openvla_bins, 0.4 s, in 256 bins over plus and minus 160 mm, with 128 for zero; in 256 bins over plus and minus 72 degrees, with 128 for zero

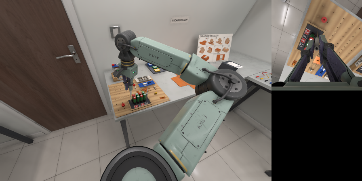R -37 -20 532, 1 72 69, -74 -46 49, 11. Base. Head 4 44. Camera 517, 0 -72 -70

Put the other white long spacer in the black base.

128 133 133 128 128 128 14 128 128 128 128 128
